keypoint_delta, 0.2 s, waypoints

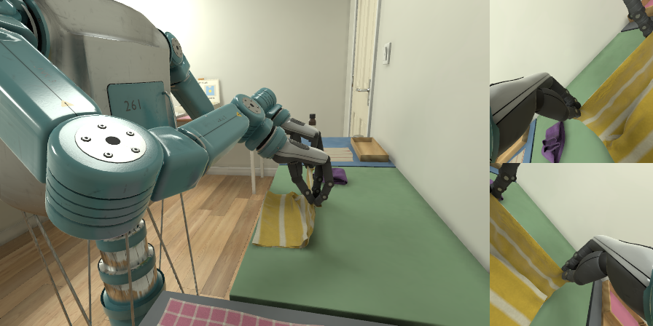R 131 241 503, 21 98 -1, 98 -21 -1, 0, tips 14 38 125, 22 48 125, 4 48 126. L 172 241 717, 20 98 -8, -92 21 34, 0, tips 13 -38 125, 22 -48 125, 4 -50 126. Base. Camera 1132, -2 30 95, 100 6 0

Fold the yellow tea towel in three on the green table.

R445519508531493499530488499t502515495i498491497m501495498 L446518512529493489528488490t503484495i498508497m500506497 B500500500
